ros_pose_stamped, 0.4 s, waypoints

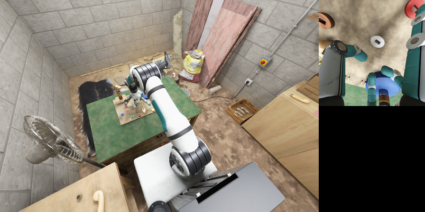R 687 48 50, -2 -9 -100, 86 -51 3, 40, tips 0 -28 133, 109 -35 133, 17 23 133, -16 22 133, -112 -37 129. Base. Camera 10 156 895, 53 -25 -81, -42 -91 0
pose: {position: {x: 0.6866, y: 0.0484, z: 0.0500}, orientation: {x: 0.869, y: 0.492, z: -0.032, w: 0.033}}
gripper: {position: 0.0397}
thumb: {thumb_x: 0.0000, thumb_y: -0.0278, thumb_z: 0.1327}
index: {index_x: 0.1090, index_y: -0.0351, index_z: 0.1328}
middle: {middle_x: 0.0165, middle_y: 0.0226, middle_z: 0.1327}
ring: {ring_x: -0.0163, ring_y: 0.0224, ring_z: 0.1327}
little: {little_x: -0.1125, little_y: -0.0365, little_z: 0.1295}
base: {forward: 0.0000, left: 0.0000, turn_left: 0.000}

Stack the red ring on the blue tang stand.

pose: {position: {x: 0.6863, y: 0.0485, z: 0.0219}, orientation: {x: 0.869, y: 0.492, z: -0.031, w: 0.033}}
thumb: {thumb_x: 0.0000, thumb_y: -0.0275, thumb_z: 0.1327}
index: {index_x: 0.1115, index_y: -0.0363, index_z: 0.1303}
middle: {middle_x: 0.0164, middle_y: 0.0224, middle_z: 0.1327}
ring: {ring_x: -0.0166, ring_y: 0.0223, ring_z: 0.1326}
little: {little_x: -0.1121, little_y: -0.0365, little_z: 0.1298}
